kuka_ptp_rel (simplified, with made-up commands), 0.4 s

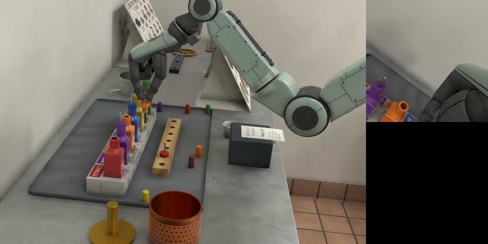R joints 17 39 94 11 -95 -13, 750 -151 185, 5 0 -100, 100 -1 5, 0, tips 19 44 149, 23 65 151, 8 54 76, -14 51 68. Torso joints 679. Base. Camera 567 944 594, 7 -91 -40, -99 -10 6

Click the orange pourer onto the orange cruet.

PTP_REL {A1 -3.67, A2 3.44, A3 -6.21, A4 -2.33, A5 3.20, A6 2.26}
SET_thumb({thumb_x -0.4, thumb_y -0.2, thumb_z -0.7})
SET_index({index_x -0.4, index_y 1.1, index_z 0.0})
SET_ring({ring_x 0.0, ring_y 1.2, ring_z -0.3})
